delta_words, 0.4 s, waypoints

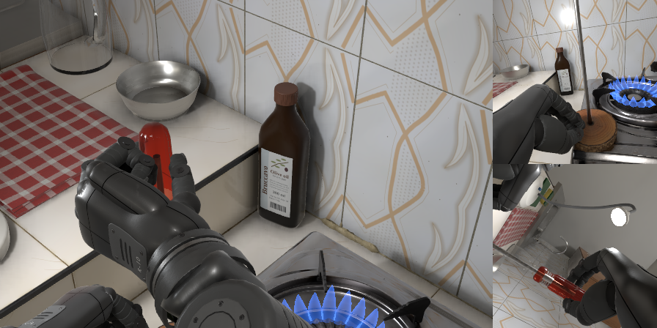R -74 353 458, 14 3 99, -99 1 14, 17, tips 15 31 124, 24 63 126, 6 63 125, -10 43 56, -22 41 51. L -103 595 455, 63 76 14, -26 38 -89, 0, tips 14 -42 123, 22 -51 126, 4 -50 125, -13 -51 122, -28 -53 109. Base. Camera 626, 0 61 79, 100 0 0

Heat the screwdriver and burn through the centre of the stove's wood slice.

R down 4 away 1 tipaway 0 close 15t501525490i498488496m499487494 L down 4 tipaway 0t500498499i499503500m500500500
